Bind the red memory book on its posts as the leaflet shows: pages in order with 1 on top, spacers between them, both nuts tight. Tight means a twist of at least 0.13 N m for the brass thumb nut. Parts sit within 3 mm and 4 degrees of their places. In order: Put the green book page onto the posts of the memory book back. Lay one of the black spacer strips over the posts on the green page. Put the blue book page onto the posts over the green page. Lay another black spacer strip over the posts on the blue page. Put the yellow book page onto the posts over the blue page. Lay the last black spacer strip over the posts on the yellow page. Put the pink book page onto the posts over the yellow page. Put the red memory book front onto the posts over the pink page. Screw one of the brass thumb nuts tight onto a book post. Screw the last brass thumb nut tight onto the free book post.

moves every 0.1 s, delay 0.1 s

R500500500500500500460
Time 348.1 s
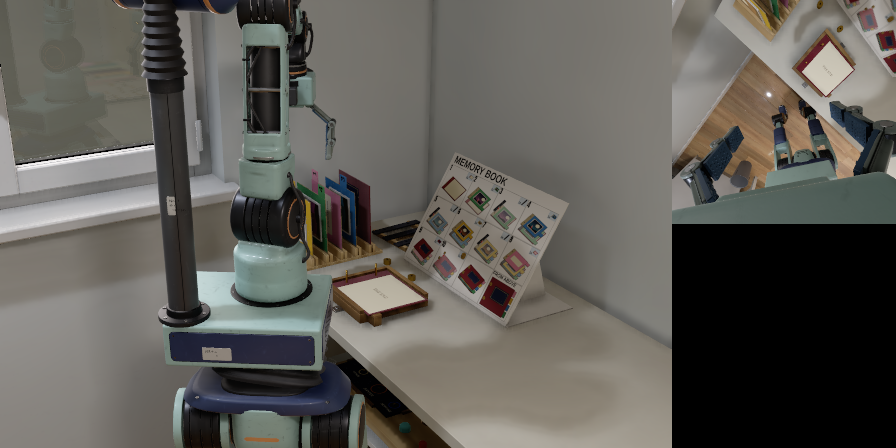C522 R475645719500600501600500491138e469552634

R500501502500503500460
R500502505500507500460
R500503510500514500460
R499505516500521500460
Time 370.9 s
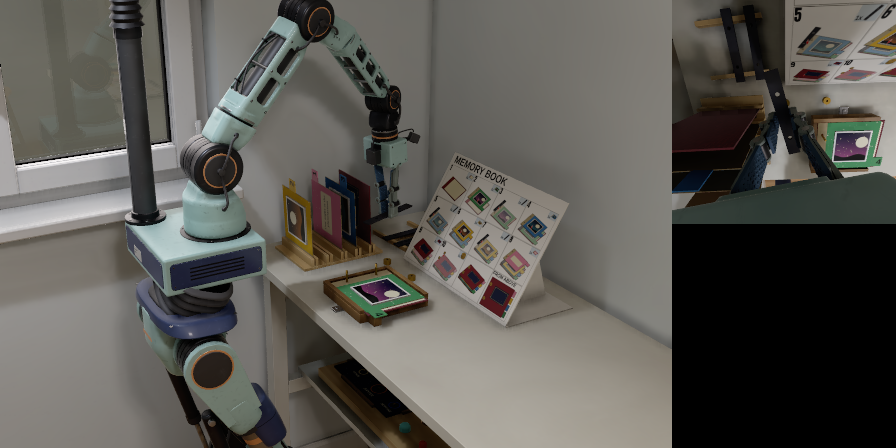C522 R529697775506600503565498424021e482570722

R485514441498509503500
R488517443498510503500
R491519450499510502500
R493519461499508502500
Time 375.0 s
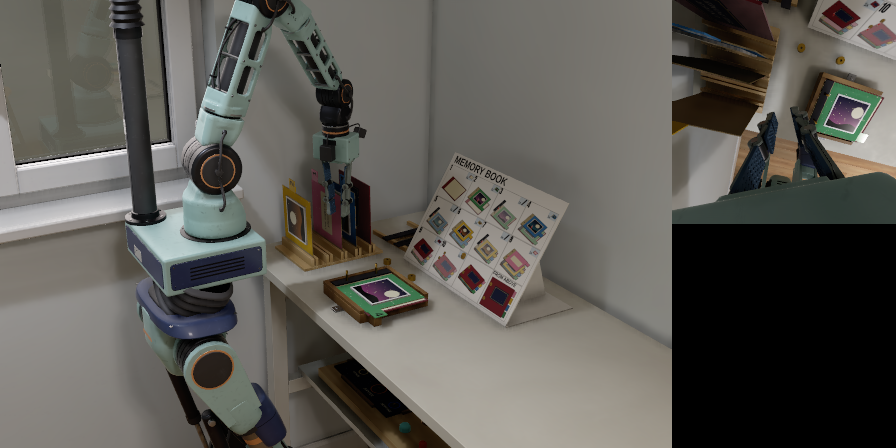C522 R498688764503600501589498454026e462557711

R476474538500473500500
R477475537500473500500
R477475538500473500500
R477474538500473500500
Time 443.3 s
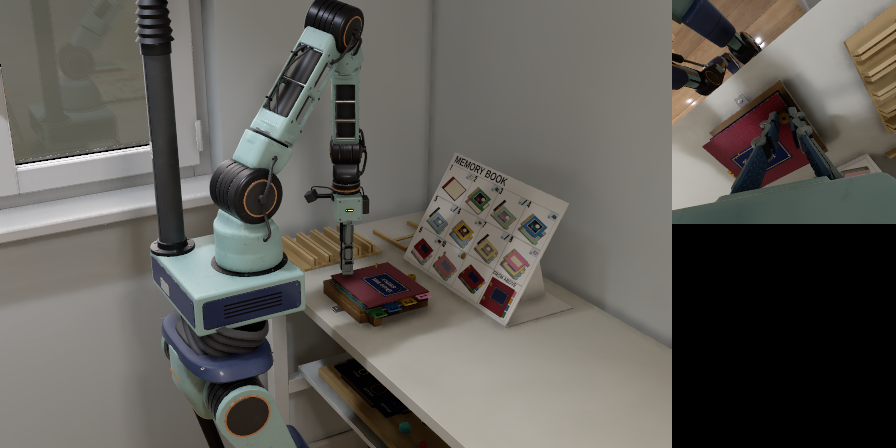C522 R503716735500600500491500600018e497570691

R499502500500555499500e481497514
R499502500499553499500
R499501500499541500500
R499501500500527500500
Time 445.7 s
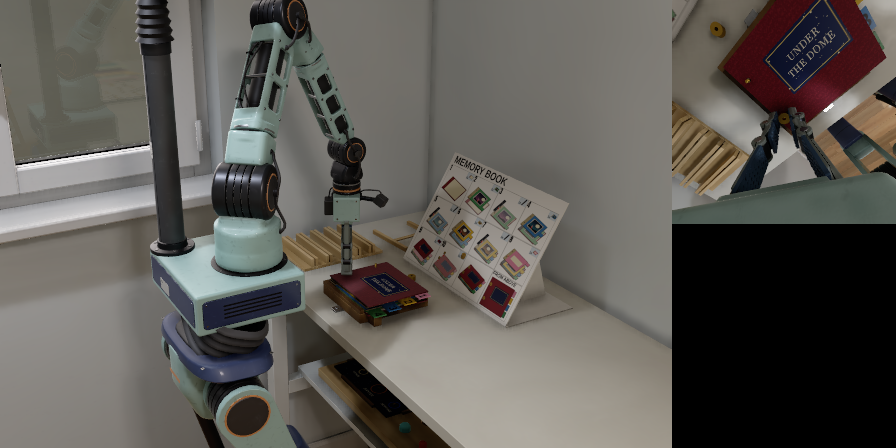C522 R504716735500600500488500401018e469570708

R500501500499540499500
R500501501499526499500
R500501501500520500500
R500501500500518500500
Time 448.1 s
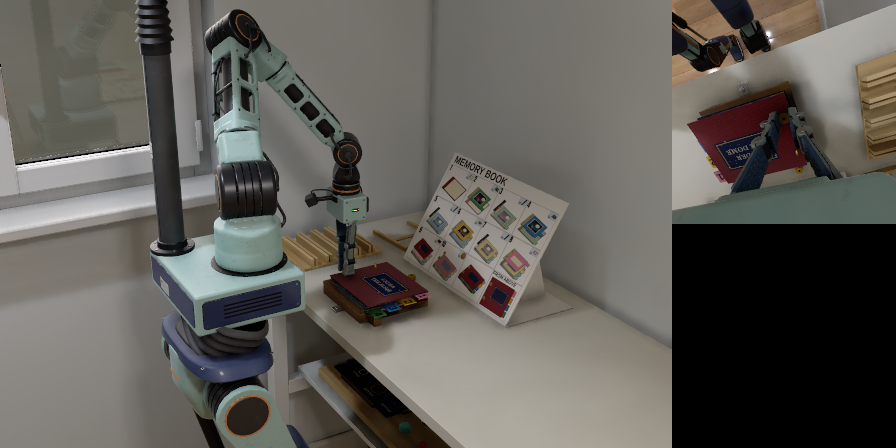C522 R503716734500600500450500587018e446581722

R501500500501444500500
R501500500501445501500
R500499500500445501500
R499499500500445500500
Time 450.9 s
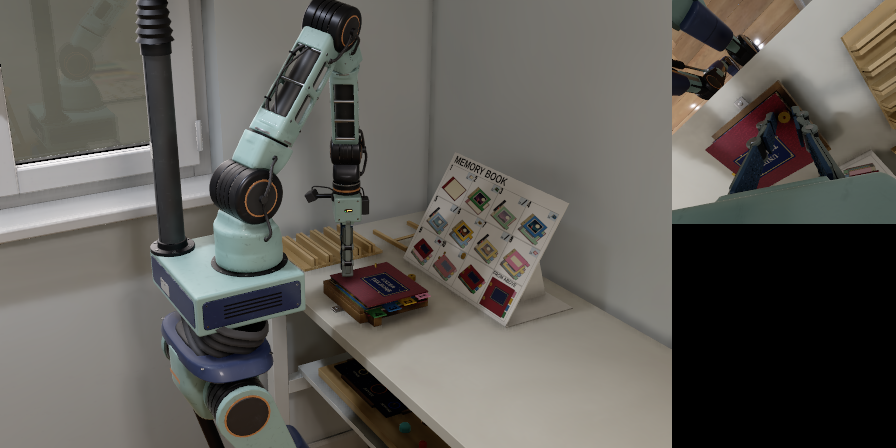C522 R503716735500600500482500598029e497570691

R501500500500445501500
R501500500500445500500
R500501500500448500471
R500500500500466501500
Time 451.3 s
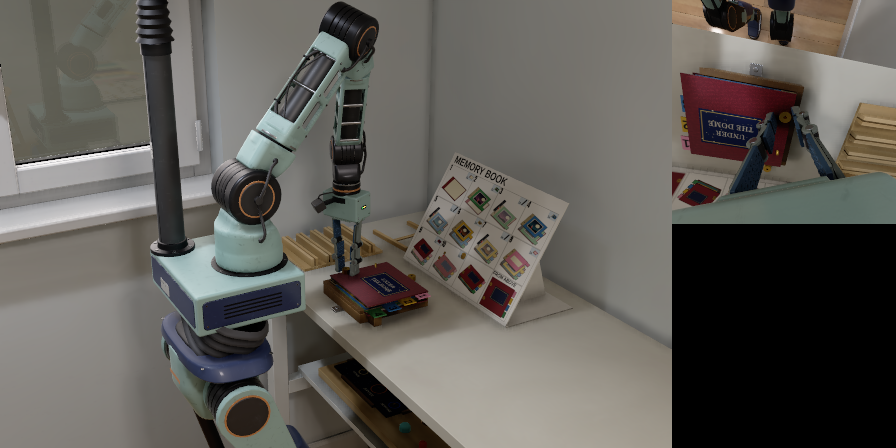C522 R503716735501600500414501551029e505573686

R500500500500485501500
hold
hold
hold
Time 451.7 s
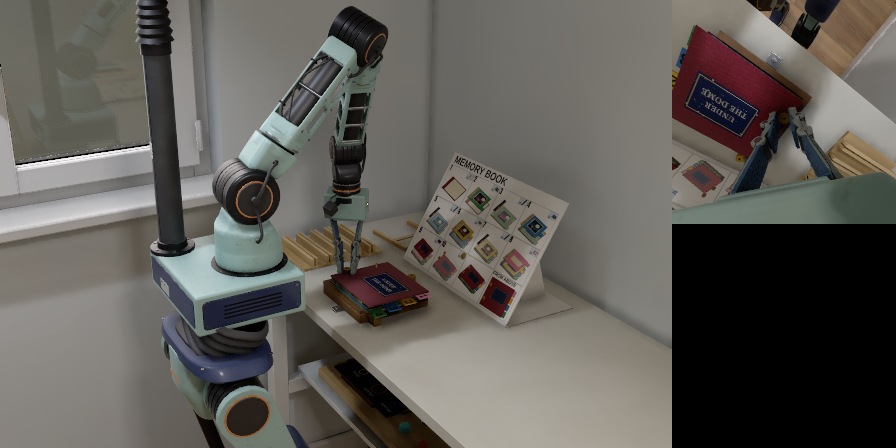C522 R503716735500600500402500521018e509575684

R500500500500500500500
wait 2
R500501500500524500500
R500501500500548499500e482491513
R500501500500556499500
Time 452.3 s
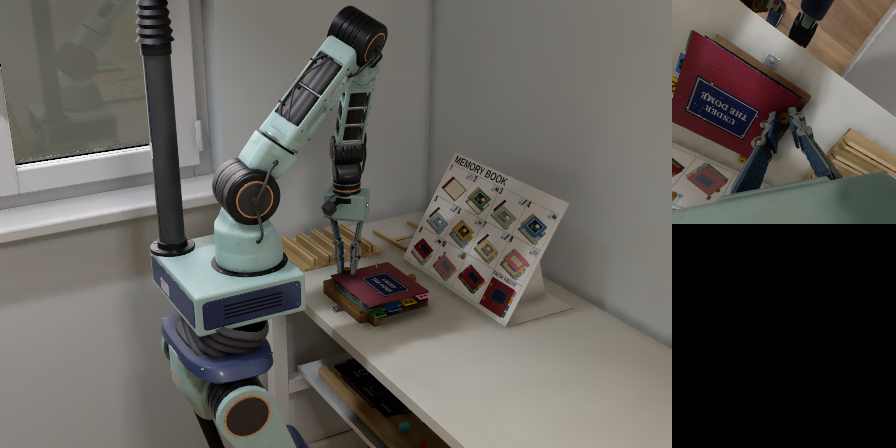C522 R503716735500600500406500535018e508574684

R499501500500556499500
R499501500500556499500
R499501500499555499500
R499501500499555500500
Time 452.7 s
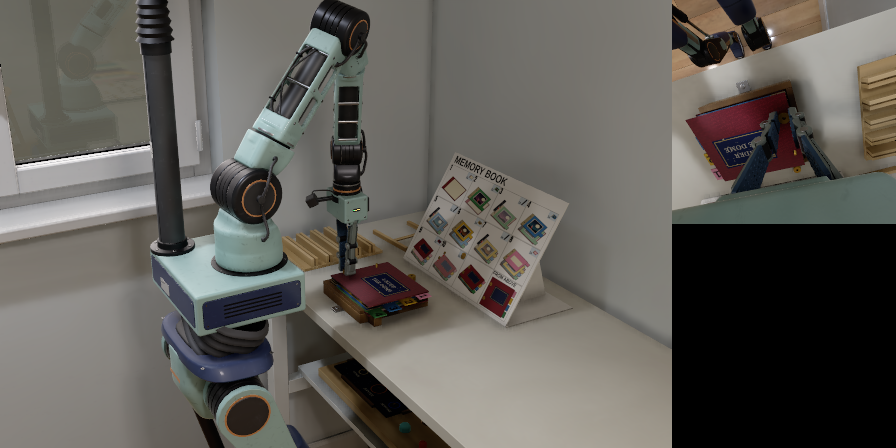C522 R503716735500600501465500594018e499571690

R499501500500554500500
R499501500500540500500
R499501500499526500500
R499501500499519500500
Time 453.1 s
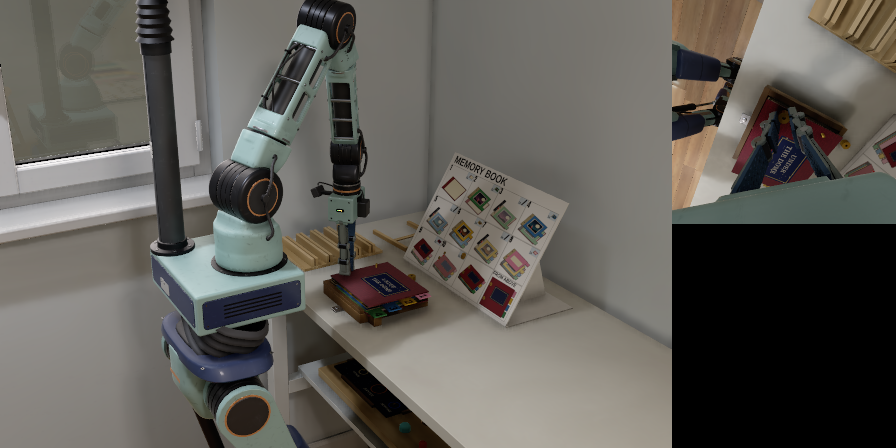C522 R503716735500600500538500592018e494569693

R499501500500518500500
R499501500500518500500
R499501500500521500500e490499507
R499501499499534500500
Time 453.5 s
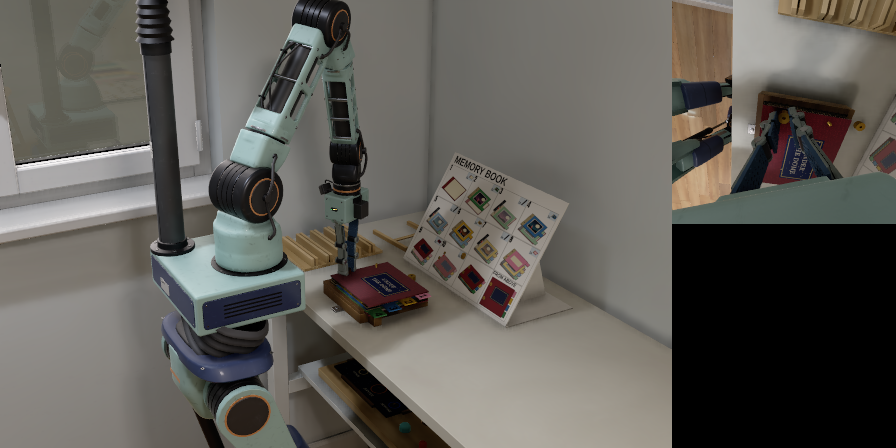C522 R503716735500600500563500577018e491569695

R499501499499548499500
R499501500499554499500
R499501500500555500500
R499501500500556500500
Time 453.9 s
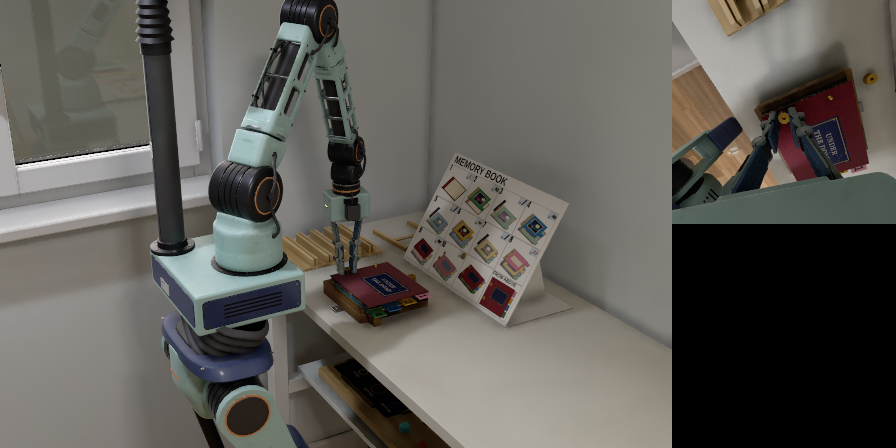C522 R503716735500600500595500533018e485568699

R499501500500556500500
R499501500499555500500
R499501500499555500500
R499501500499556499500
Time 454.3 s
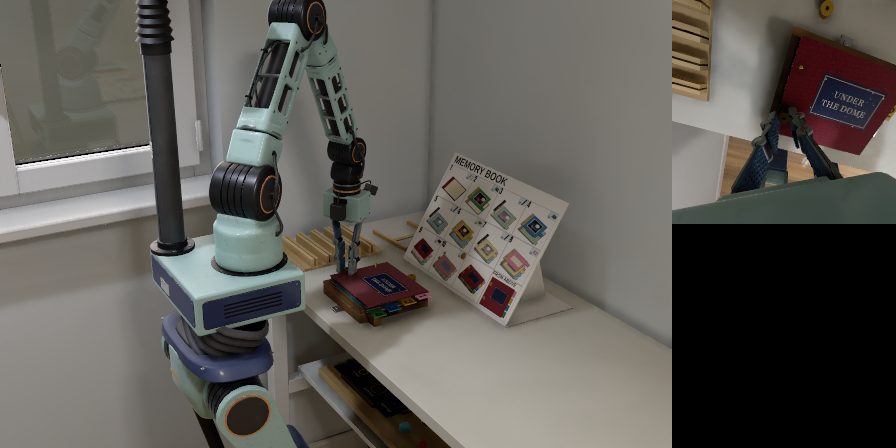C522 R503716735500600500581500441018e479568703

R499501500499554499500
R499501500500540499500
R499501500500526500500
R500501500500519500500
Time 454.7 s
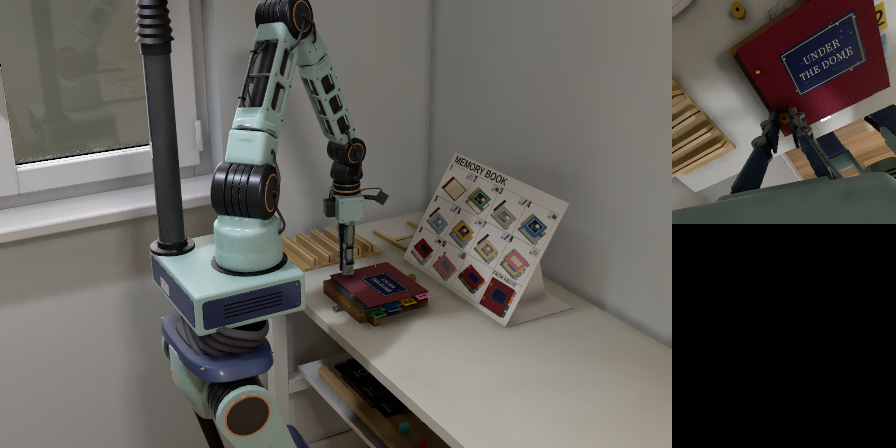C522 R503716735500600500519500402018e472569706

R500501500500518500500
R499501500500518500500
R499501500500521500500
R499501500499534500500
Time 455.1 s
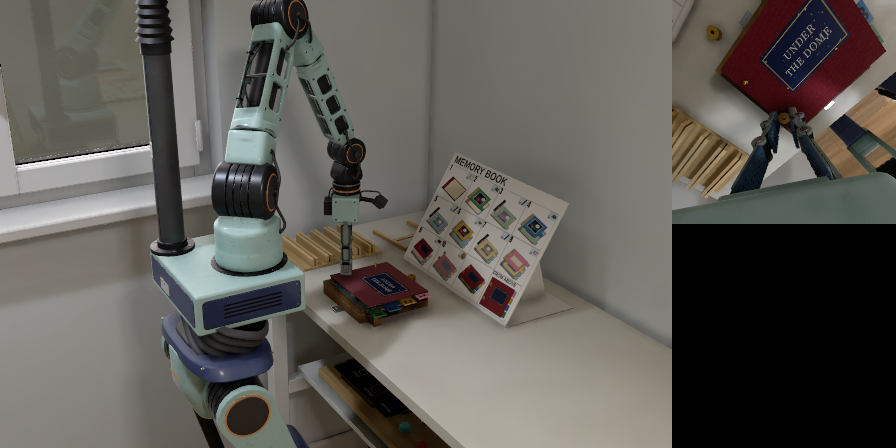C522 R503716735500600500490500401018e470570708

R499501500499547500500e482506512
R499501500499554500500
R500501500499556499500
R500501500499556499500
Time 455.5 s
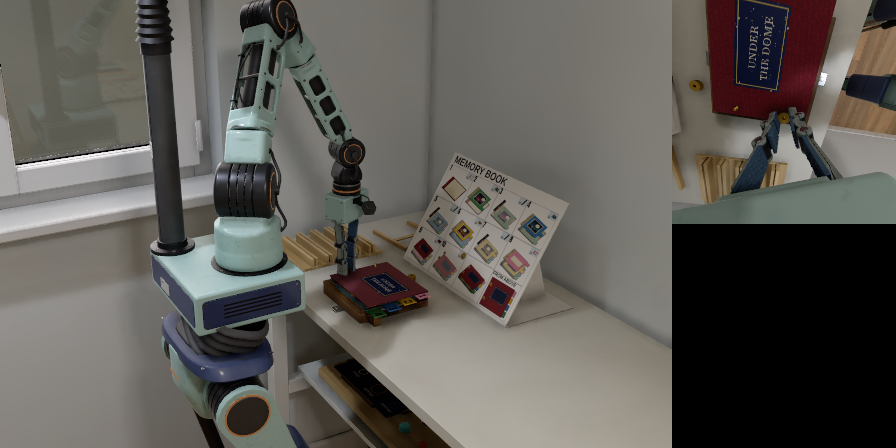C522 R503716735500600500431500428018e464572712

R500501500499555500500
R500501500500555500500
R500501500499555499500
R500501500499555499500e477514513
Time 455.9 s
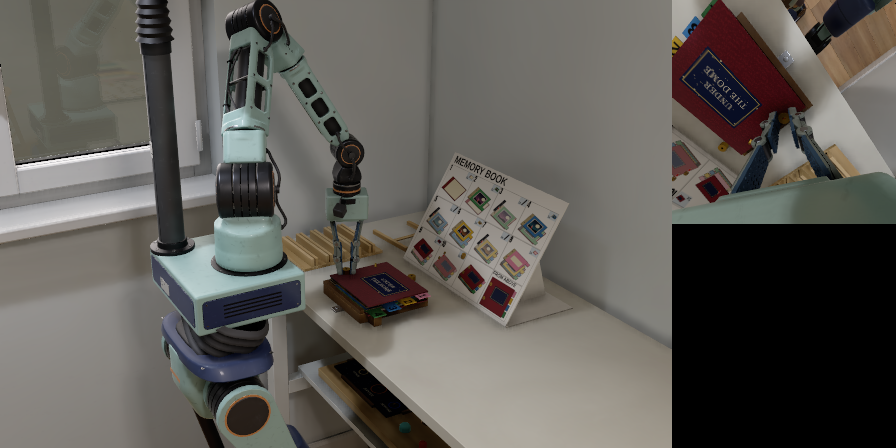C522 R503716735500600500400500505018e456575716

R500501500499556499500
R500501500499556499500
R500501500499552499500
R500501500500532500500
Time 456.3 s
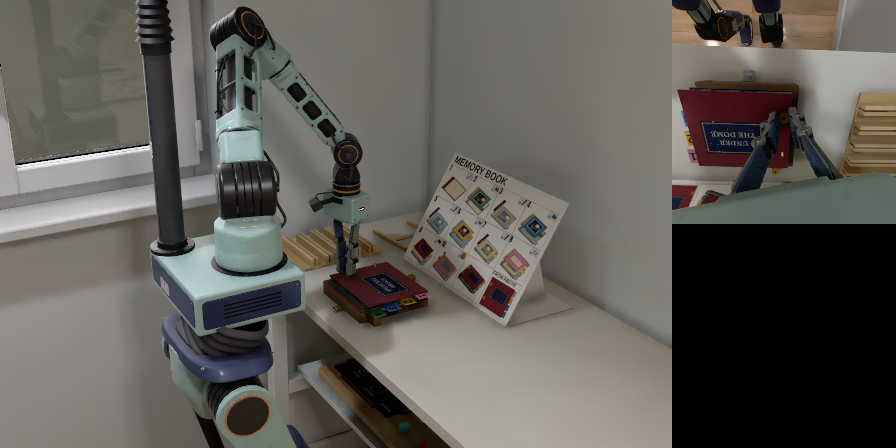C522 R503716735500600500438500578018e447580721

R500501500500511500500
hold
hold
R500501500500476500511
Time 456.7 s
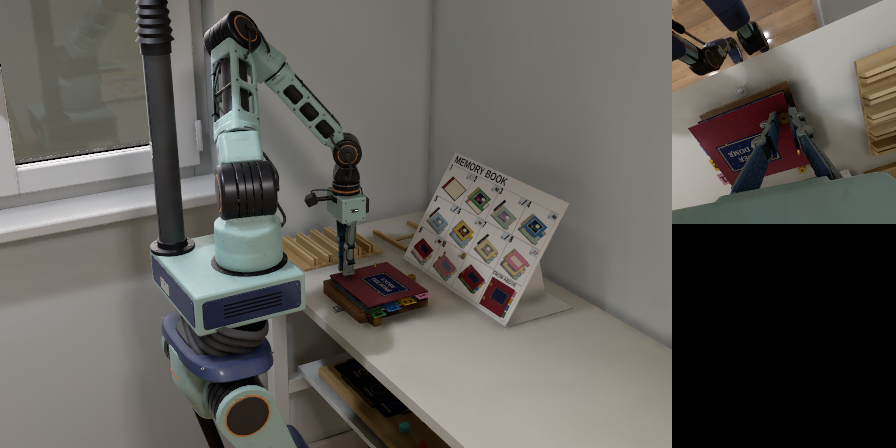C522 R503716735500600500463500593018e445582723

R500500500500453500500
R501500500500444500500
R500500500500444500500e516489491
R500500500500444500500
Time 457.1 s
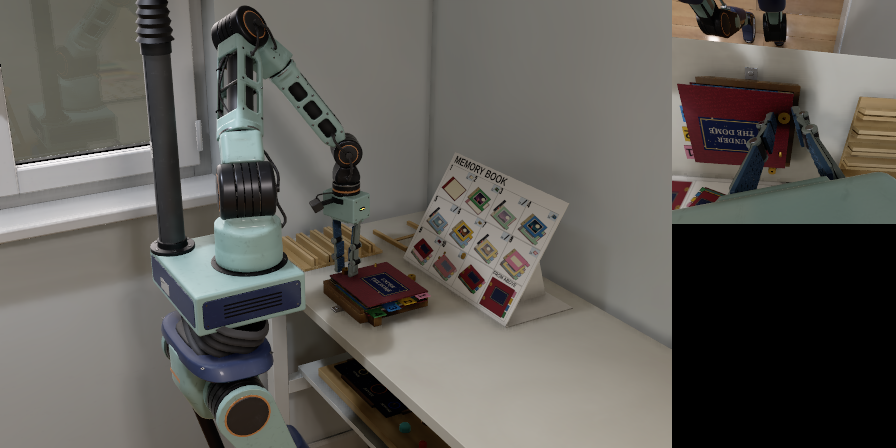C522 R503717735500600500426500567029e450579720

R500499500501445501500
R500499500501445501500
R500500500500444500500
R500500500500444500500
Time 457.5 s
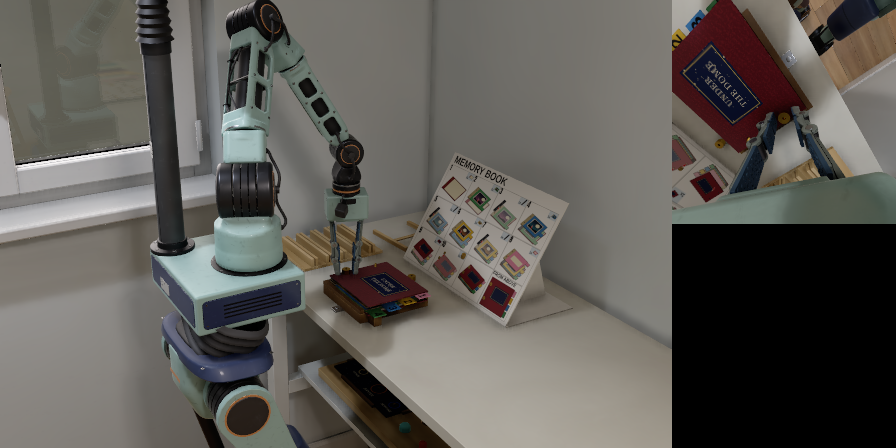C522 R503716735500600500403500478029e458574715

R501500500500445501500
R501500499500446501500
R500500500501445501500
R499500500501445501500
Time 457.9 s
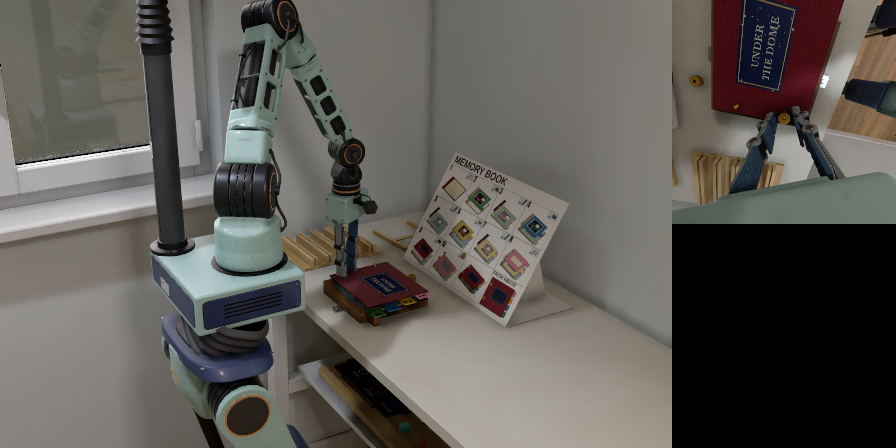C522 R503717735500600500453500412029e466571711

R500500499500444500500e513497492
R500500500500445500500
R500500500500445501500
R501500500500445501500
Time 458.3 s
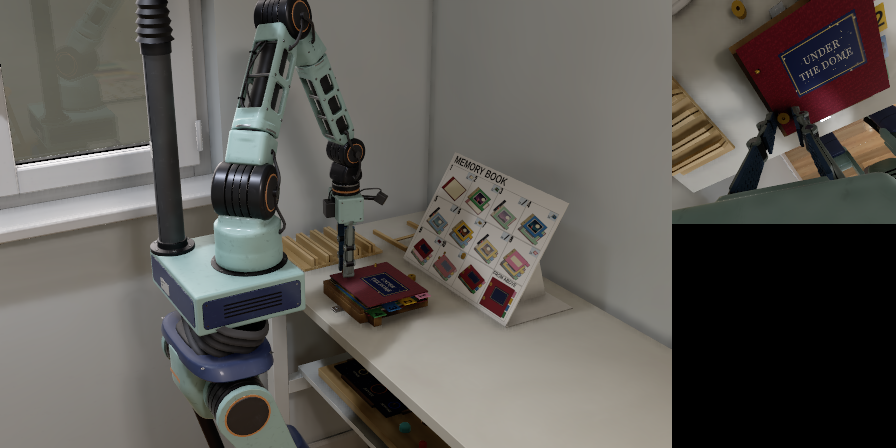C522 R503717735500600500535500406029e473569706

R500500500500445501500
R500500500500445500500
R500500500501444500500
R500500500501445501500
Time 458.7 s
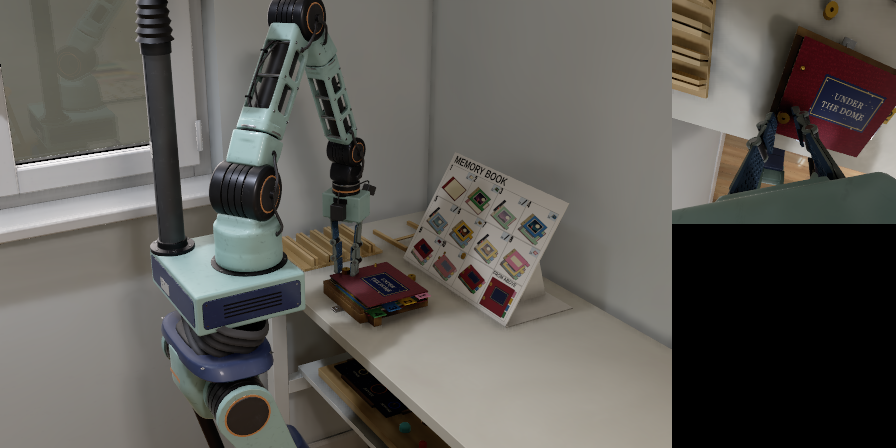C522 R503717735500600500593499464029e480568702

R500500499500445501500
R500500499500445501500
R500500500500445500500
R501500500500445500500
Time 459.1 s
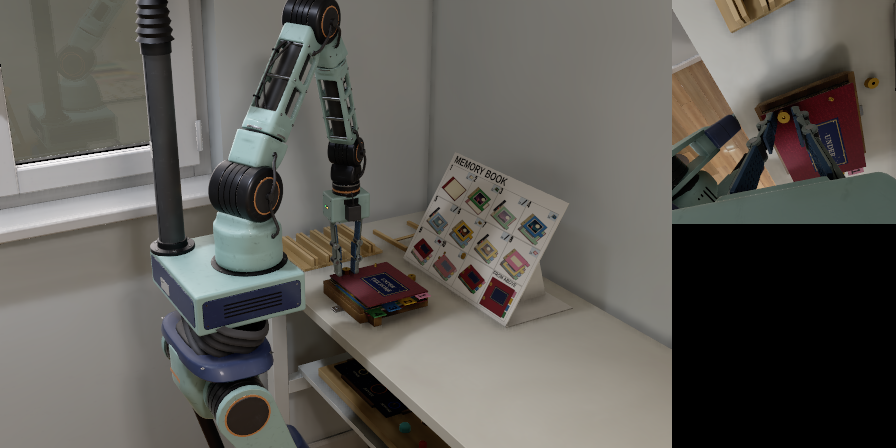C522 R503717735500600500589500547029e488568697

R500500500500445501500e513502492
R500500500500445501500
R500500500500446500500
R500500500500445500500
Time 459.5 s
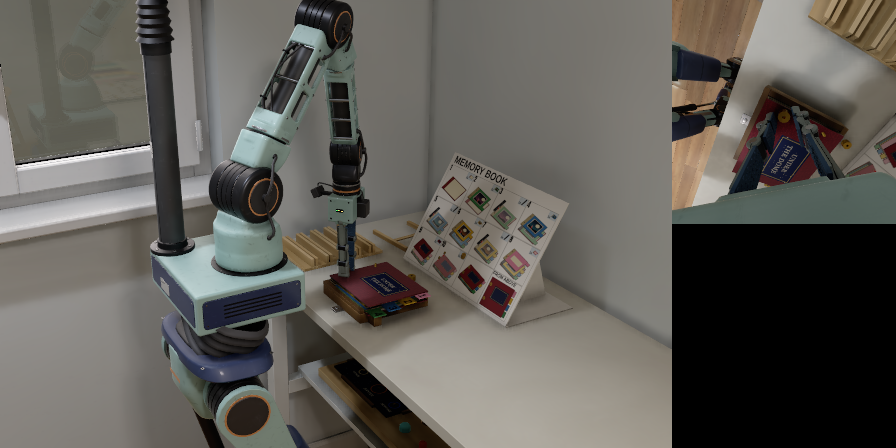C522 R503716735500600500524500597029e493569694

R500500500500445501500
R500500500500445501500
R501500500500445501500
R500500500500445501500
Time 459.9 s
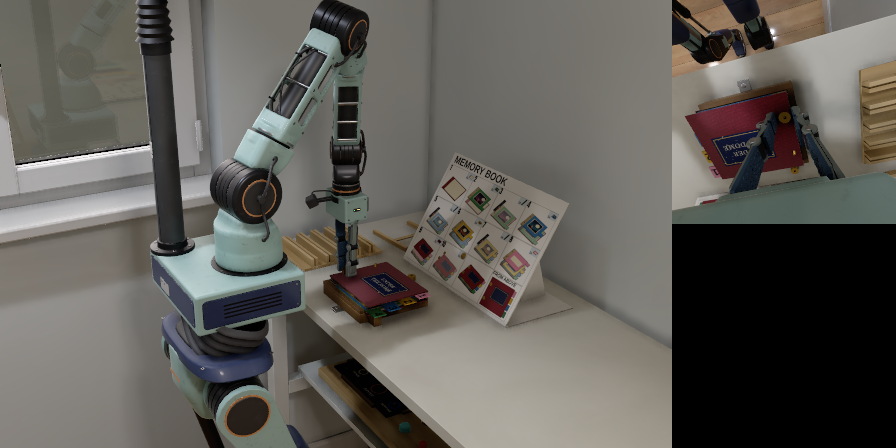C522 R503716735500600500443500582029e501571689

R500500500500449500471
R500500500501467500500
R500501500500486501500
R501501500500496500500
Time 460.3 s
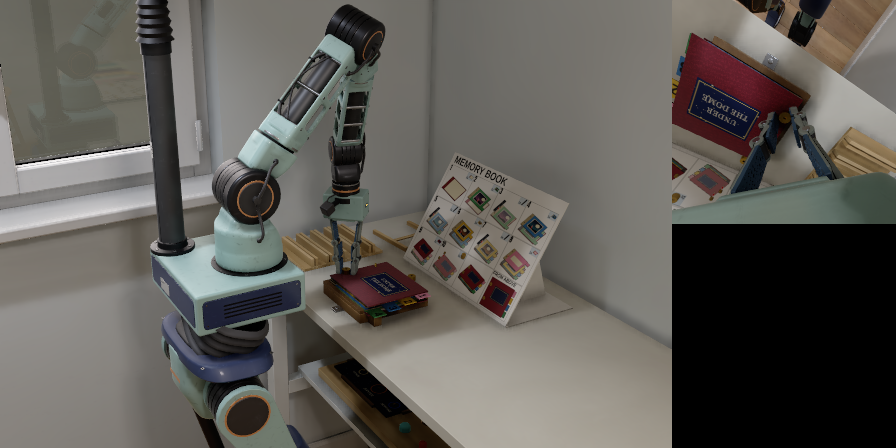C522 R503716735500600500403500525019e508574685

hold
hold
R501501500500524500500
R500501500500548500500
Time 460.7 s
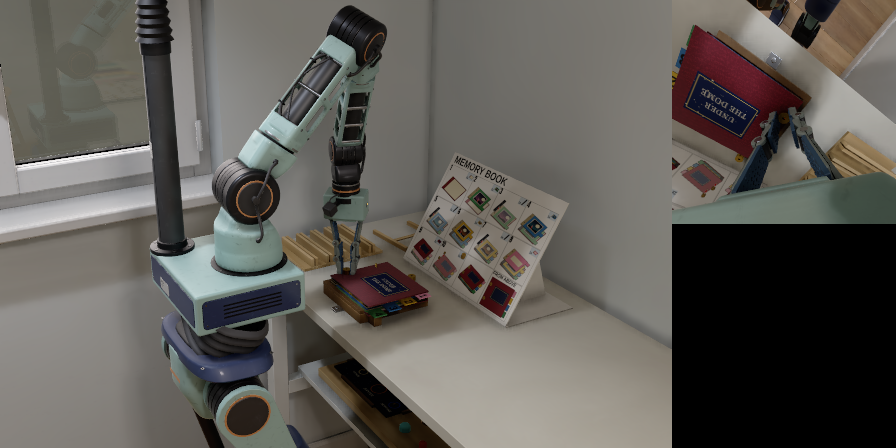C522 R503716735500600500402500521018e508575684

R500501500500556499500
R500501500500556499500
R500501500499557499500
R500501500499557500500e480495514
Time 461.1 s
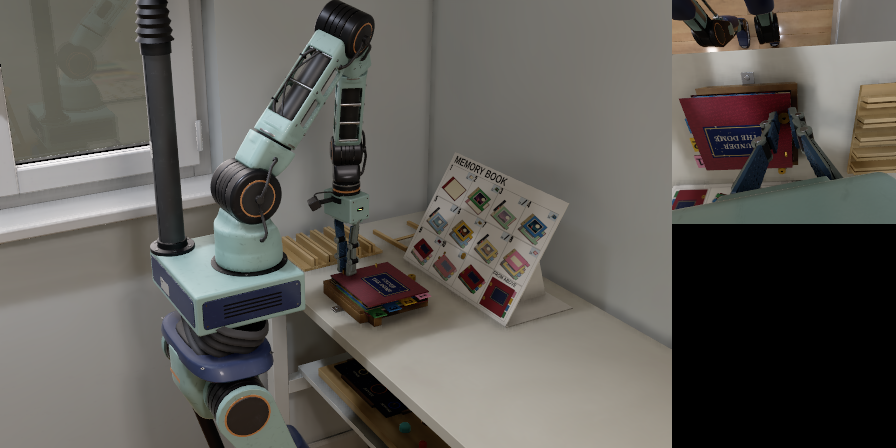C522 R503716735500600500445500583018e502572688

R500501499500556499500
R500501499499556499500
R500501499499556499500
R500501499499556500500
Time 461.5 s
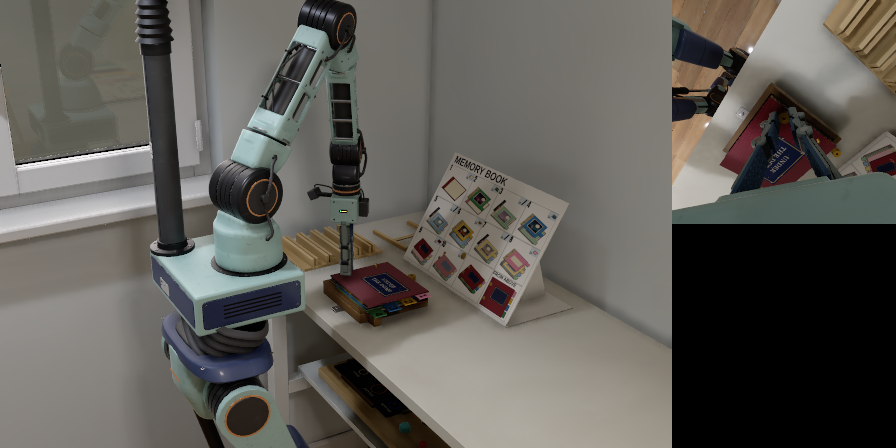C522 R503716735500600500527500596018e494569693

R499501499499556500500
R499501499499556499500
R499501499499556499500
R499501500499556500500
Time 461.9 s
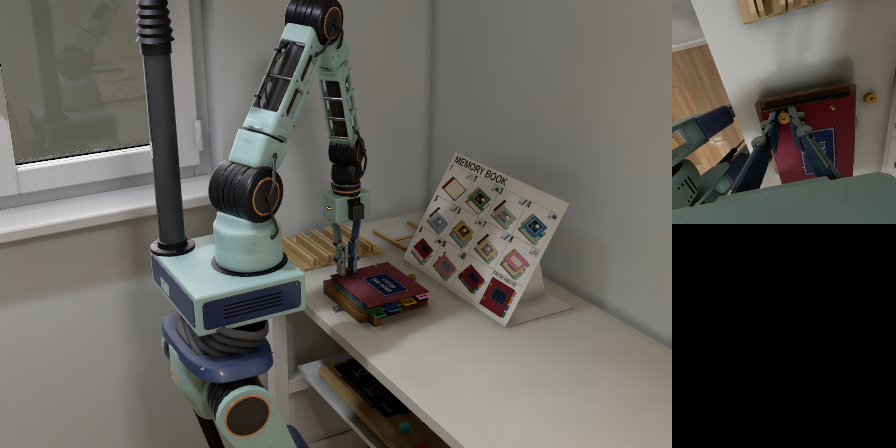C522 R503716735500600500590500543018e487568698

R499501500500556500500
R499501500500555499500
R499501500499555499500
R499501500499555500500
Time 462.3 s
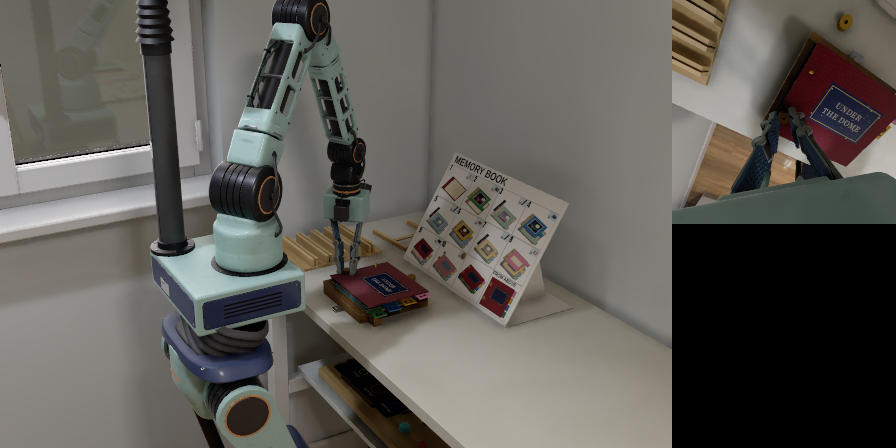C522 R503716735500600500595500470018e480568702

R499501500500556500500e482503512
R499501500500556500500
R499501500499556499500
R499501500499555499500
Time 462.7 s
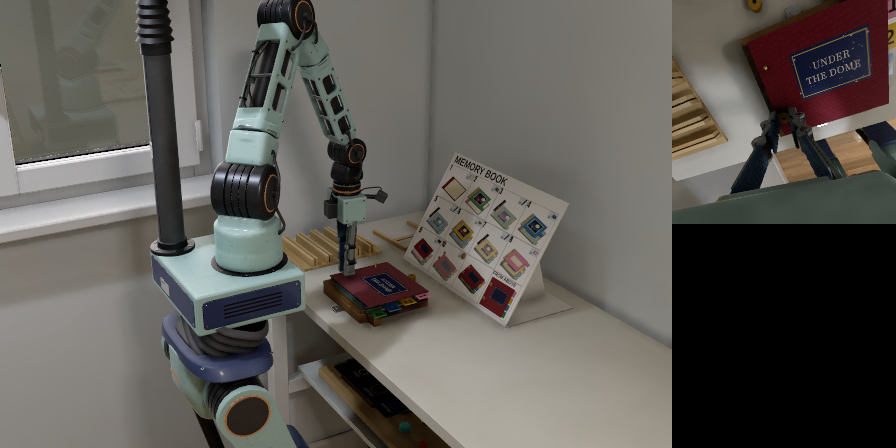C522 R503716735500600500529500404018e473569706

R499501500499555500500
R499501500500555500500
R499501500499556499500
R500501500499556499500
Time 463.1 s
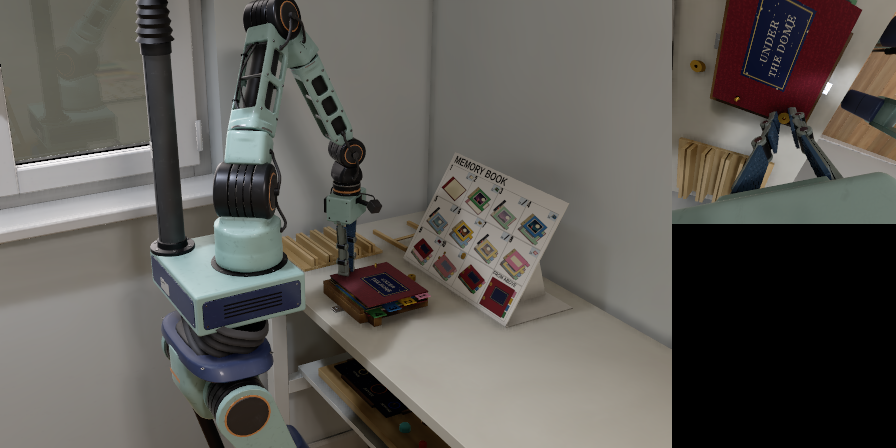C522 R503717735500600500448500415018e466571711

R500501500499556500500
R500501501500556500500
R500501501500556499500
R500501500499556499500e477512513
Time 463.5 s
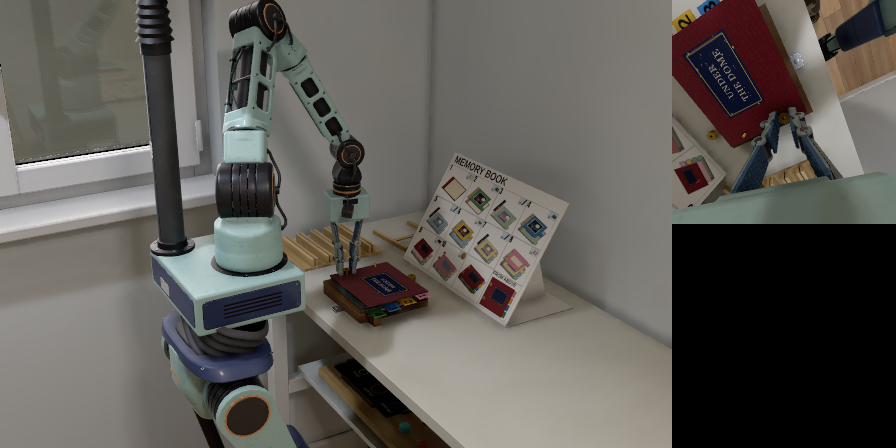C522 R503717735500600500401500483018e458574715

R500501500499555500500
R500501500499552499500
R500501500499539499500
R500501500500526500500
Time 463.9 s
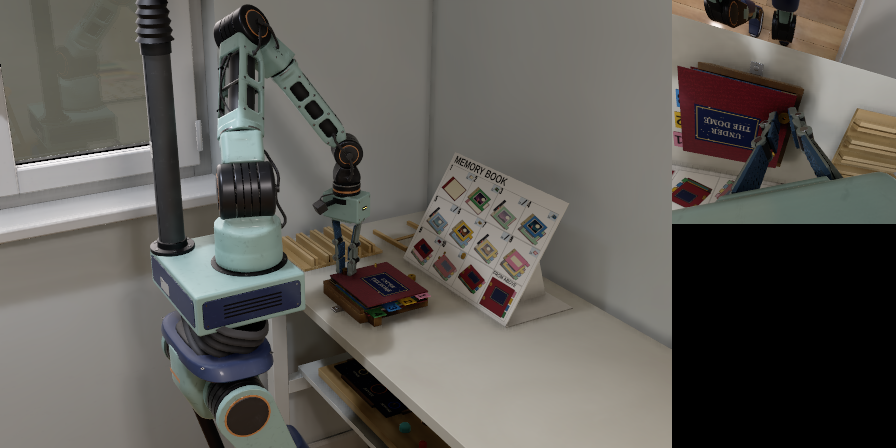C522 R503717735500600500422500562018e449579720

R500501500500520500500
R500501500499518500500
R500501500499518500500
R500501500500517500500e492506504
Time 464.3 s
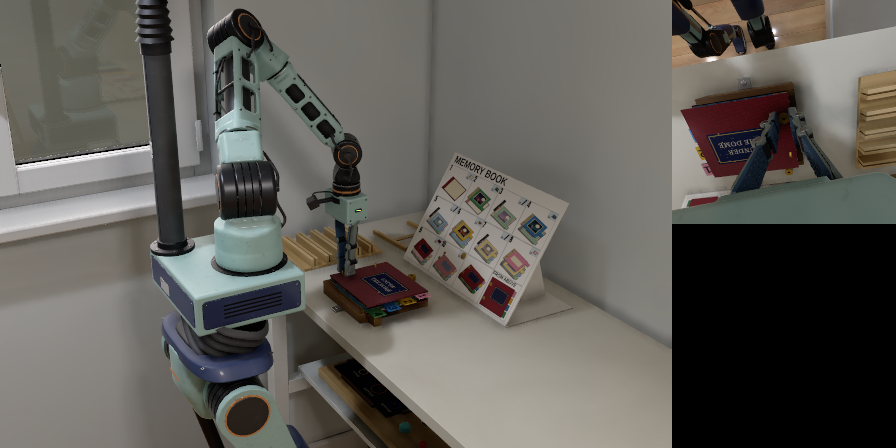C522 R503717735500600500448500585018e446581722

R500501500500510500500
hold
hold
R500501500500476500511
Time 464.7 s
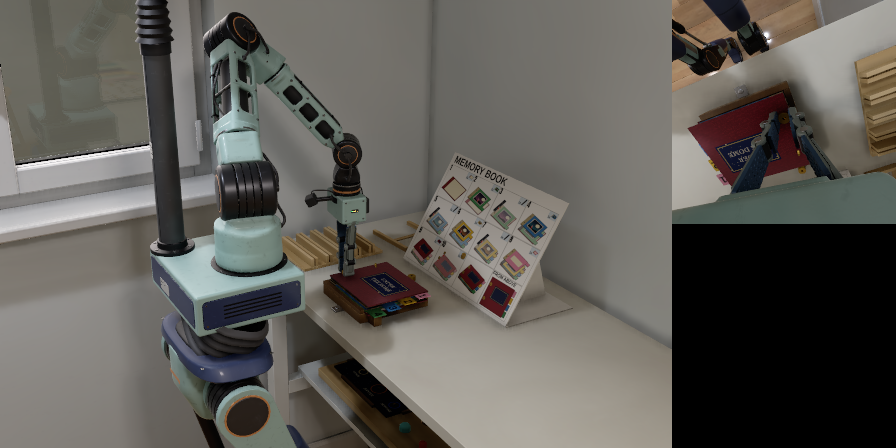C522 R503717735500600500462500593018e444583723

R500500500500452500500
R500500500500443500500
R500500500501443500500
R500500500501444501500
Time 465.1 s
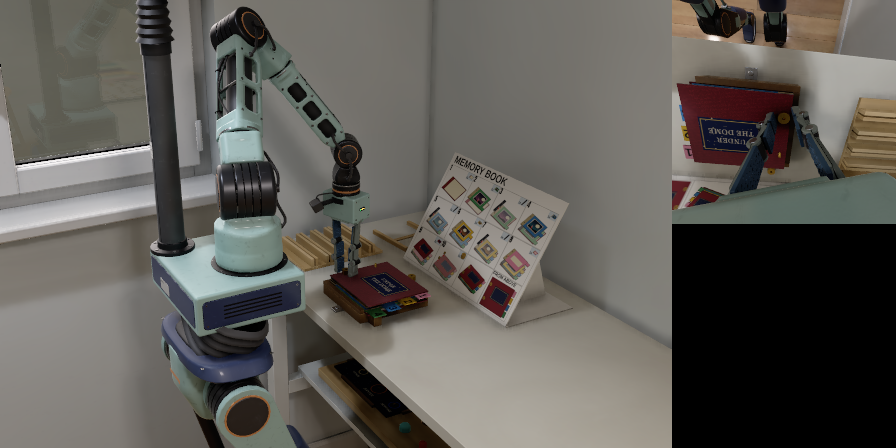C522 R503717735500600500425500566029e449579720

R500500500500444501500
R500500500500444500500
R500500500500444500500
R500500500500443500500e516493491
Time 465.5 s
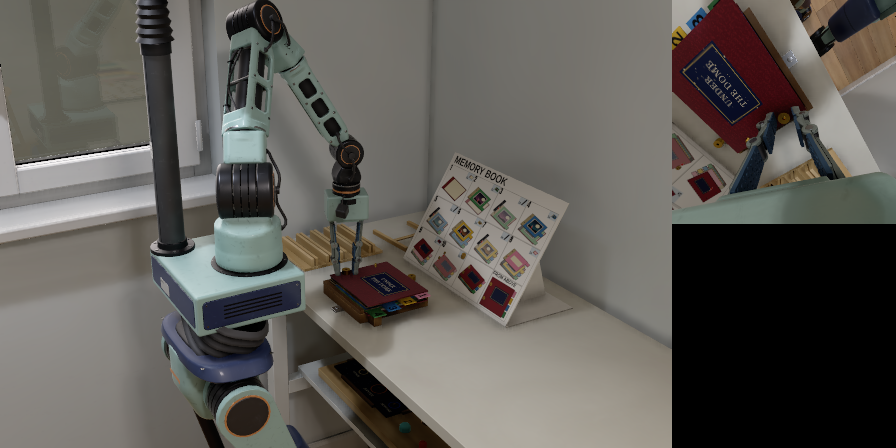C522 R503717735500600500403500476029e458574715

R500500500501444501500
R500500500500444501500
R501500499500444500500
R500500500500444501500
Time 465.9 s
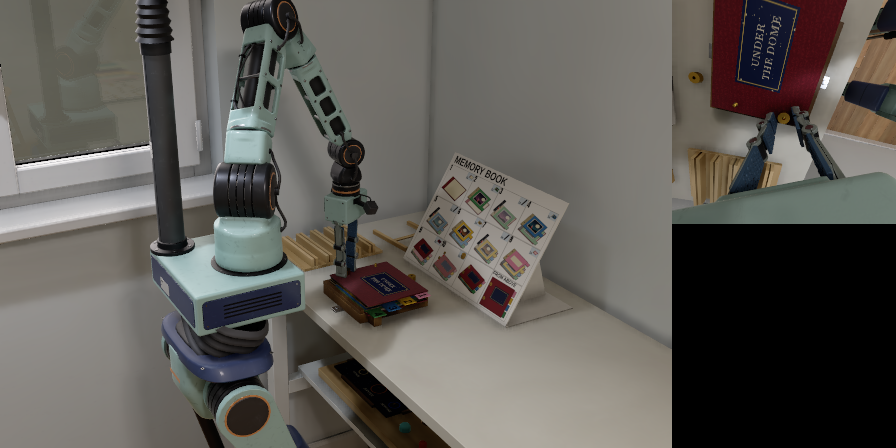C522 R503717735500600500456500410029e466571711

R500500500500444501500
R500500500501444501500
R500500500501445501500
R500500499500445500500
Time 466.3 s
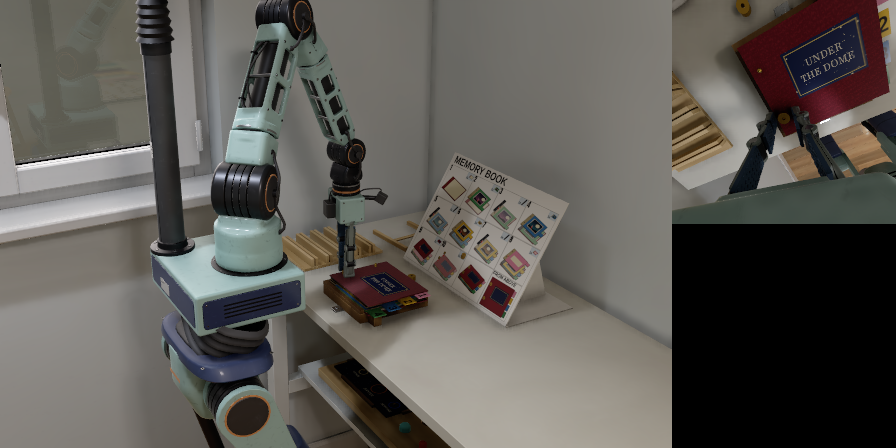C522 R503717735500600500539500408029e474569706

R500500500500444500500
R500500500500444501500
R501500500500444501500
R500500500500444500500e512500492
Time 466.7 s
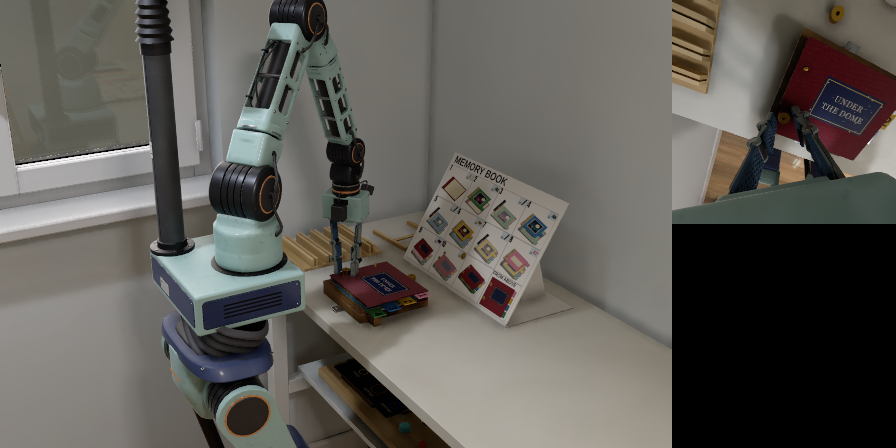C522 R503717735500600500595500469029e481569702

R500500500500447500471
R500500500500466501500
R500500500500486501500
R500500500
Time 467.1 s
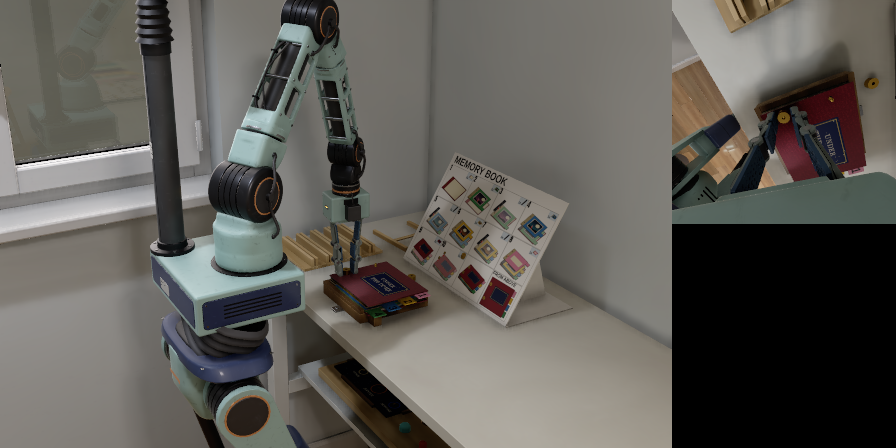C522 R503717735500600500592500540020e486569698

hold
hold
hold
hold
R500500500500524500500
